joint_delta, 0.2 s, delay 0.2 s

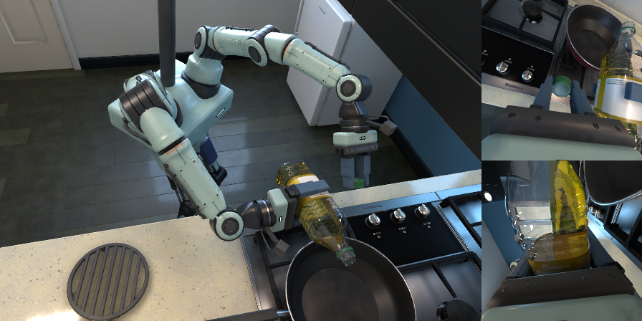R joints 33 35 11 83 81 66 128, 560 -247 1068, 64 77 0, 13 -11 -99, 81. L joints -38 63 -40 32 38 56 154, 617 -149 1074, 46 -50 -74, -62 -77 14, 35. Torso joints 327. Camera 583 -732 1702, -28 58 -76, 85 52 8

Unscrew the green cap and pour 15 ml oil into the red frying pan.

R499502498496498504539497 L498498500505500498498494
